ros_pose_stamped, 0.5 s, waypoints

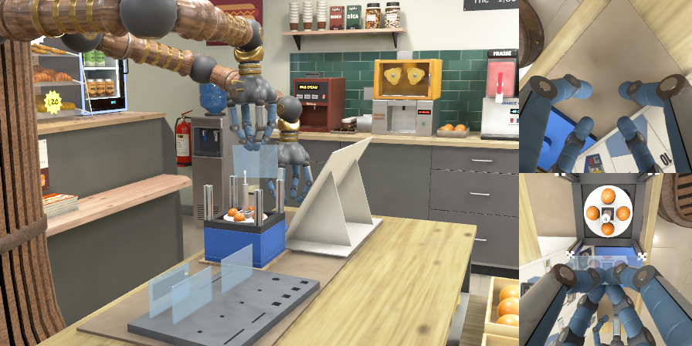R 660 16 297, 5 -2 -100, -48 87 -5, 4, tips 0 -11 178, 11 0 178, 0 12 177, -12 0 178. L 721 331 87, 0 0 -100, 27 96 -1, 54, tips 0 36 179, 37 0 179, 0 -37 179, -36 0 179. Base. Camera 890 -1460 493, -14 97 -18, 99 14 -1
right_pose: {position: {x: 0.6596, y: 0.0163, z: 0.2971}, orientation: {x: -0.251, y: 0.968, z: -0.017, w: 0.024}}
right_gripper: {position: 0.0035}
right_thumb: {thumb_x: 0.0000, thumb_y: -0.0111, thumb_z: 0.1777}
right_index: {index_x: 0.0109, index_y: -0.0001, index_z: 0.1778}
right_middle: {middle_x: -0.0004, middle_y: 0.0120, middle_z: 0.1773}
right_ring: {ring_x: -0.0119, ring_y: 0.0003, ring_z: 0.1782}
left_pose: {position: {x: 0.7207, y: 0.3311, z: 0.0868}, orientation: {x: -0.136, y: -0.991, z: 0.003, w: 0.001}}
left_gripper: {position: 0.0536}
left_thumb: {thumb_x: 0.0000, thumb_y: 0.0363, thumb_z: 0.1787}
left_index: {index_x: 0.0366, index_y: 0.0000, index_z: 0.1789}
left_middle: {middle_x: 0.0000, middle_y: -0.0369, middle_z: 0.1787}
left_ring: {ring_x: -0.0363, ring_y: 0.0002, ring_z: 0.1786}
base: {forward: 0.0000, left: 0.0000, turn_left: 0.000}

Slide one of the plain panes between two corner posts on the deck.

right_pose: {position: {x: 0.6645, y: 0.0155, z: 0.2830}, orientation: {x: -0.251, y: 0.968, z: -0.004, w: 0.000}}
right_gripper: {position: 0.0000}
right_thumb: {thumb_x: 0.0000, thumb_y: 0.0042, thumb_z: 0.1679}
right_index: {index_x: -0.0129, index_y: 0.0000, index_z: 0.1614}
right_middle: {middle_x: 0.0026, middle_y: -0.0100, middle_z: 0.1633}
right_ring: {ring_x: 0.0131, ring_y: -0.0037, ring_z: 0.1622}
left_pose: {position: {x: 0.7208, y: 0.3314, z: 0.0867}, orientation: {x: -0.136, y: -0.991, z: 0.003, w: 0.001}}
left_gripper: {position: 0.0538}
left_thumb: {thumb_x: 0.0000, thumb_y: 0.0371, thumb_z: 0.1791}
left_index: {index_x: 0.0372, index_y: 0.0001, index_z: 0.1781}
left_middle: {middle_x: 0.0000, middle_y: -0.0364, middle_z: 0.1785}
left_ring: {ring_x: -0.0364, ring_y: 0.0003, ring_z: 0.1784}
base: {forward: 0.0002, left: 0.0000, turn_left: 0.000}
